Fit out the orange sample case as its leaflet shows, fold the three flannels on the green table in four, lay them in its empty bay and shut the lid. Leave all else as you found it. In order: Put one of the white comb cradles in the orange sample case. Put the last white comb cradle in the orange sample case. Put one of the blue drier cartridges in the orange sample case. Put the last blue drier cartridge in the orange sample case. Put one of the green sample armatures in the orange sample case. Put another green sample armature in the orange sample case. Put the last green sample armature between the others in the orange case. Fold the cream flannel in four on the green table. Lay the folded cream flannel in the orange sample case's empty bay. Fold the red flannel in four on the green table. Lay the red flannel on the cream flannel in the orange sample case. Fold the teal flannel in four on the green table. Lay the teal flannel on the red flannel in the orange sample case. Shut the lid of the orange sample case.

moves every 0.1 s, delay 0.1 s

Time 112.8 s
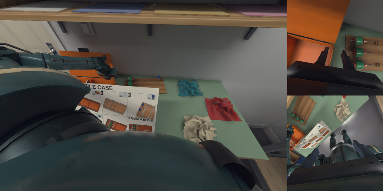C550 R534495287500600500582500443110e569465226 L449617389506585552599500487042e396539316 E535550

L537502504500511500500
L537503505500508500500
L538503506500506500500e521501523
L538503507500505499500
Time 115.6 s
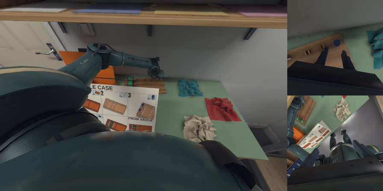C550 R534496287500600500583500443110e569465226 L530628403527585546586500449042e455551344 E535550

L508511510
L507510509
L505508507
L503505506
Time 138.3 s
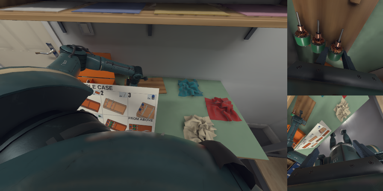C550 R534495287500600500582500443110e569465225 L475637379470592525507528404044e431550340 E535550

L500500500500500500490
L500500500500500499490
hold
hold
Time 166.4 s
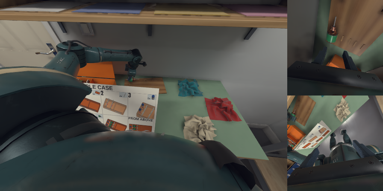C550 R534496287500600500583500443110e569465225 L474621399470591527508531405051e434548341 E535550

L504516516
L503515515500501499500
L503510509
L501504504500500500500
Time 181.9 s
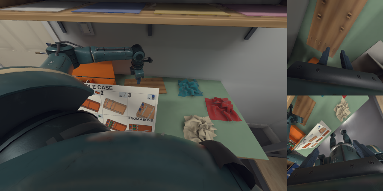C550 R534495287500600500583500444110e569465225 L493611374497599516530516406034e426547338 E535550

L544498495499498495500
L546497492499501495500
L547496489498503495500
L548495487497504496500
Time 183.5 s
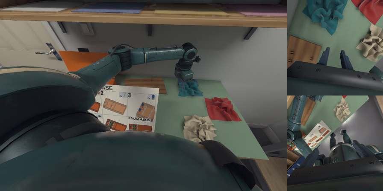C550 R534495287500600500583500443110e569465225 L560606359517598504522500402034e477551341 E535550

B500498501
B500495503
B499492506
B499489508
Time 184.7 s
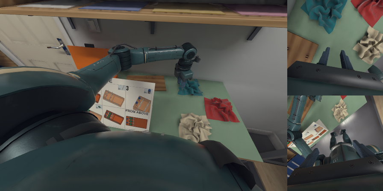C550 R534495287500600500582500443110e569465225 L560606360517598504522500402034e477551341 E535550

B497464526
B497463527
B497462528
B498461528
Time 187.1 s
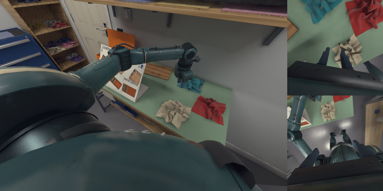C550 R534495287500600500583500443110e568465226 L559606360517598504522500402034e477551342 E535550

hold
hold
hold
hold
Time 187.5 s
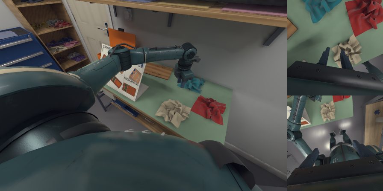C550 R534495287500600500583500443110e568465226 L559606360517598504522500402034e477551342 E535550

hold
hold
hold
hold
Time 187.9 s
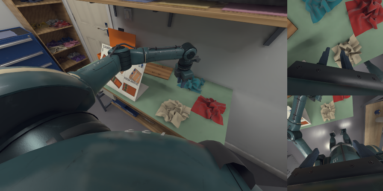C550 R534495287500600500582500443110e569465225 L560606360517598504522500402034e477551341 E535550

E493499
E470498
E438496
E407495
E391494
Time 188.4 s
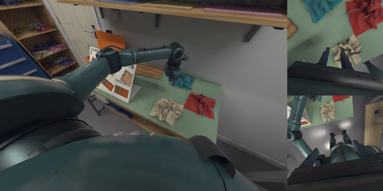C550 R525496291500600500590500456110e569465235 L540606367516598507536500407034e461551337 E527549

E394494
E416495
hold
hold
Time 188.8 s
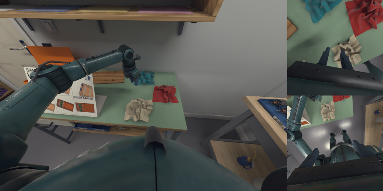C548 R497496295500600500600500498110e560466263 L479606370512598513572500431034e420552309 E502548

hold
hold
hold
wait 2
L496505486501501499500
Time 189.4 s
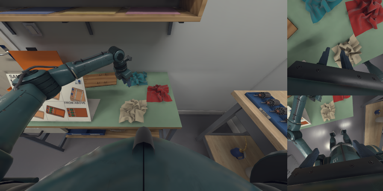C548 R495496295500600500600500501110e559466265 L475606369511598513574500433034e418552307 E500548

L492511471
L489515463502501499500
L490514463502501499500
L491514464501501499500
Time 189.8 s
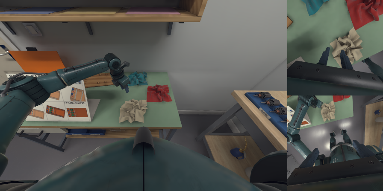C548 R495496295500600500600500501110e559466265 L472611358513598515573501432034e409555303 E500548

L491514464501502498500
L490514464e474504480
L490515464501501499500e476503480
L490515463501501499500
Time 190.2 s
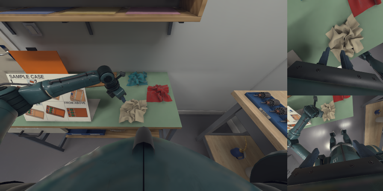C548 R495496295500600500600500501110e559466265 L467617341516597517572500430034e395558292 E500548

L490515463501502499500
L490514464501502498500
L491513466501501498500
L494509478501501499500
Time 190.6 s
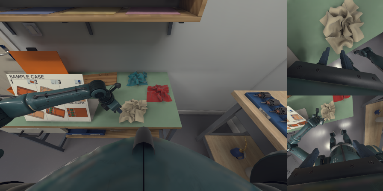C548 R495496295500600500600500501110e559466265 L464623327518597518570500429034e388560285 E500548

hold
hold
hold
hold
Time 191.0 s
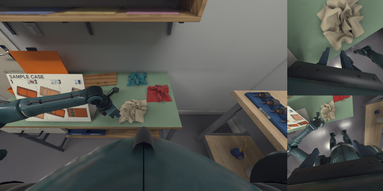C548 R495496295500600500600500501110e559466265 L463624323519597518570500428034e385560281 E500548

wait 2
R498501500499501501500
R495504501498502503500
R491507502496504506500
R488509502494506509500
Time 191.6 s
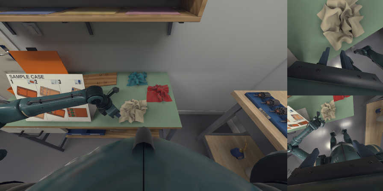C548 R494497295497600499600503499110e560467266 L463624323519597518570500428034e385560281 E500548

R484510501492509511500
R480511501489511513500
R477511501487513514500
R475511501484516515500
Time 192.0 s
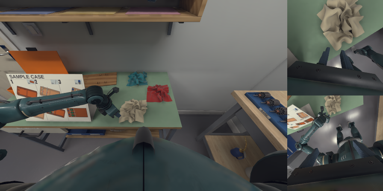C548 R487502296480597487597518484110e563469272 L463624323519597518570500428034e385560281 E500548

R472509501481519517500
R470507502477522517500e513517524
R470504505472525518500
R470501508468527517500 L500500500
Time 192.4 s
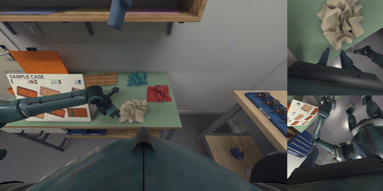C548 R475505297452583470582530451110e567476281 L463624323519597518570500428034e385560281 E500548

R471498513463530516500
R473496518459532514500e517526525
R477496526455534513500e518530525
R482498534451534512500
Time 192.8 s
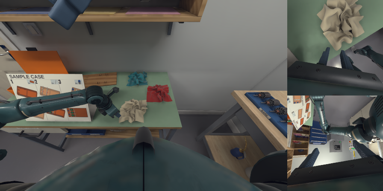C548 R463504303422549462546505412110e574486291 L463624323519597518570500428034e385560281 E500548

R487503542447534510500
R492510549444534508500e517534520
R497518552443534507500e517536518
R503527554442534506500e517537516
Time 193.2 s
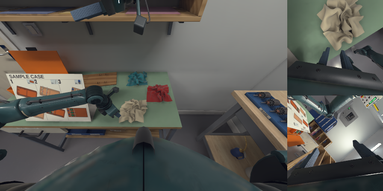C548 R458506318404517478510448415110e579496297 L463624323519597518570500428034e385560281 E500548

R509537553443533506500
R514546550445532505500
R517555544446531504500
R521561536448530502500
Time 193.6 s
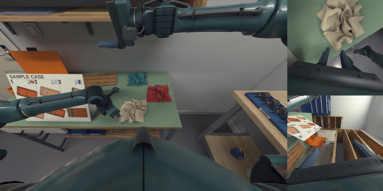C548 R462523342403508522490401493110e586515304 L463624323519597518570500428034e385560281 E500548

R524566527450530501500e508531505
R527566517454529500500
R529569508456529499500
R531567499459528497500
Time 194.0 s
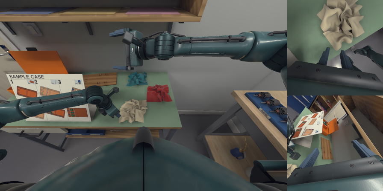C548 R471547351415528546502416555110e589525306 L463624323519597518570500428034e385560281 E500548

R532565492462527496500e505528500
R534562484464526494500e505528499
R534559478467525493500e505526498
R533550475471523492500e506521497
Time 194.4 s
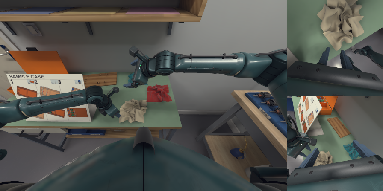C548 R484574348437560550528457586110e592537305 L463624323519597518570500428034e385560281 E500548

R533546472473521492500e506520496
R531539470477519491500e503517497
R529533471480517491500e502515497
R525526473483514491500e502514497
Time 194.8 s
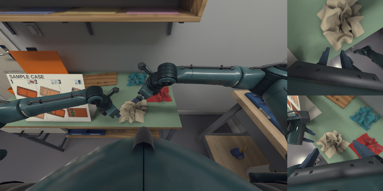C548 R498594337459583538552487584110e594545304 L463624323519597518570500428034e385560281 E500548

R523522475485512492500e503514496
R520518477487510492500e502511497
R517513481490509493500e501508498
R512509486493506495500e502506498
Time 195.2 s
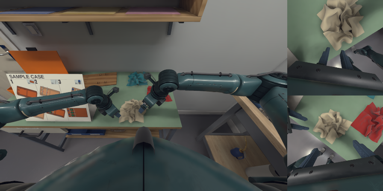C548 R508604325476594523567498574110e595552302 L463624323519597518570500428034e385560281 E500548

R509506489495504497500e501505498
R505503495497502498500
hold
R500500500
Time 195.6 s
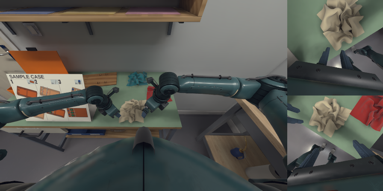C548 R512606321482597518571500570110e596553302 L463624323519597518570500428034e385560281 E500548

hold
hold
R497510502499500499478 L504510499498498503500
R494519504498500498460 L508520499495497505500
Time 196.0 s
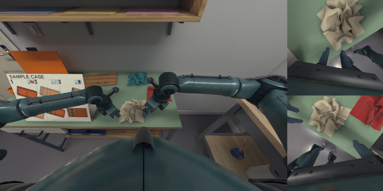C548 R511606322482597518571500570110e596553302 L463624323518597518570500429034e385560281 E500548

R493525504498500497460 L510525499493496506500
R493523504498501498460 L509523499494496505500
R493521502499500499460 L506520499
R494519501500500500460 L502517500
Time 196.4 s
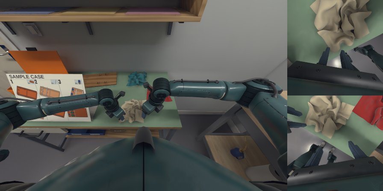C548 R508617323485598515571500570073e590558303 L467635323510599510574500432034e394566287 E500548

R494518500500500500461 L500516500500500501500e503503502
R494517500 L500514500
R496511500 L500508500500500500500
hold
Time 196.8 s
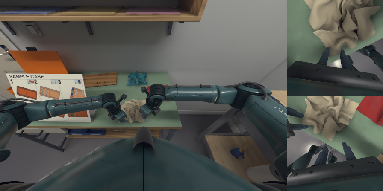C548 R506623323485598515571500570042e588561303 L467640323509599510574500432034e395567288 E500548

R500500500
hold
L500500501
L500502501498500502500
L500503500497500503500
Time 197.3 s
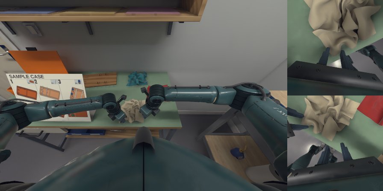C548 R506624323485598515571500570034e588562303 L467640323509599510574500433034e395568288 E500548

L501504500496500504500
L501505500496500504500
L501505500496500504500
L500504500496500503500
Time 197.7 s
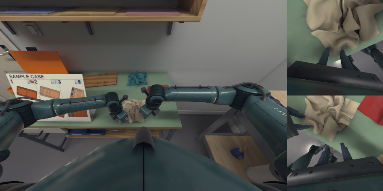C548 R506624323485598515571500570034e588562303 L467642323504600505574500433034e398568290 E500548

L500503500497500502500
hold
L500500500
hold
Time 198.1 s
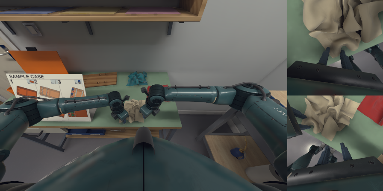C548 R506624323485598515571500570034e588562303 L467643323501600501574500432034e401569292 E500548

hold
hold
L500501500
L500502500
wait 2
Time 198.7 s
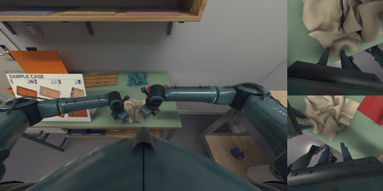C548 R506624323485598515571500570034e588562303 L467643323501600501574500432034e401569292 E500548

hold
L500501500
L500502500
hold
hold
L500502500500500500496
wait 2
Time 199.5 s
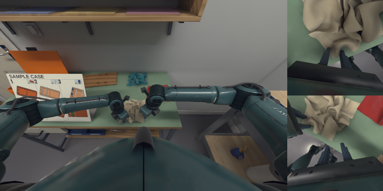C548 R506624323485598515571500570034e588562303 L467643323501600502574501432031e401569292 E500548

L500502499500500499497
hold
hold
L501502499499500500500
L501502499499500500497
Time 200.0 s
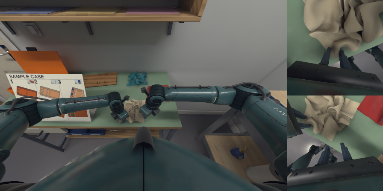C548 R506624323485598515571500570034e588562303 L467643323501600502574501432028e401569292 E500548

hold
hold
hold
L501502498499500499496
hold
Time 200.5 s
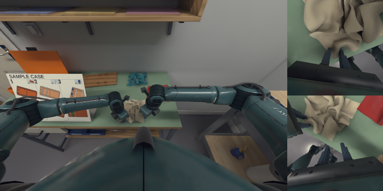C548 R506624323485598515571500570034e588562303 L467643324501600502574501433022e401569292 E500548

L501502498499500500497
hold
L501502498500500500497
L501502498500500499500
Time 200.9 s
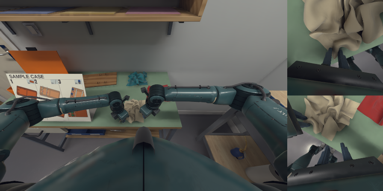C548 R506624323485598515571500570034e588562303 L467643323500600502574501433017e401569292 E500548

hold
hold
L501502499499500500491
L501502499499500500491
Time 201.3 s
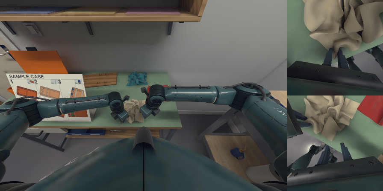C548 R506624323485598515571500570034e588562303 L467643323501600502574501433018e401569292 E500548

L501502498
L501502498499500499495
hold
hold
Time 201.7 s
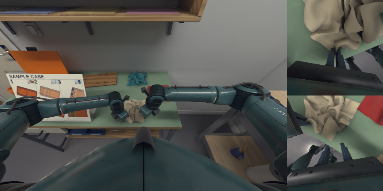C548 R506624323485598515571500570034e588562303 L467643323501600502574500433003e401569292 E500548

hold
hold
R495505503498500498500 L499499499502501497500
R490510506497500497500 L497496500505501495500
R487512506496500496500 L495493502506501494500
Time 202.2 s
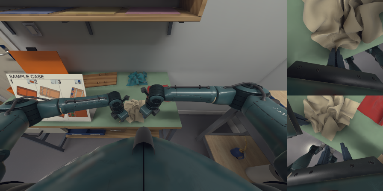C548 R505625324487598514571500570034e584562304 L466643323503600503573500432003e398569290 E500548

R488512505496500496500 L494492502506501494500
R490512504496500496500 L493493501506502495500
R492512502496500496500 L491496500505502495500
R493511501497500496500 L490498499504502496500
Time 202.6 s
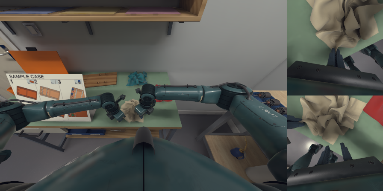C548 R500630326493599508571500570034e576564306 L464640324511599512572500431003e391567285 E500548

R493511500497500497500 L489498498504502496500
R493512500497500497500e484502502 L489497499505502495500
R494511500497500497500 L490497499505501496500
R495507500498500498500 L494499499503501497500
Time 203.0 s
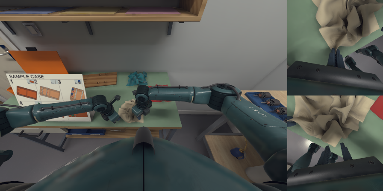C548 R497635326498600503571500570034e569566307 L459639323518597518570500429003e385565279 E500548

hold
L500500500500500500500
hold
R500501500500500500497
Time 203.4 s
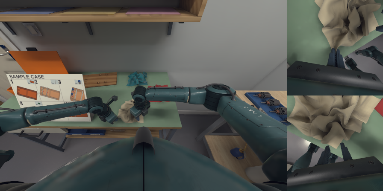C548 R497636326499600502571500570034e568566307 L458639323520596519570500429003e385565278 E500548

R500505500
R500510500
R500512499
R500511499
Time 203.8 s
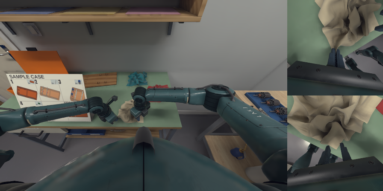C548 R497638326499600501571500570031e568567307 L458639323520596519570500429003e385565278 E500548

R500507499
hold
hold
hold
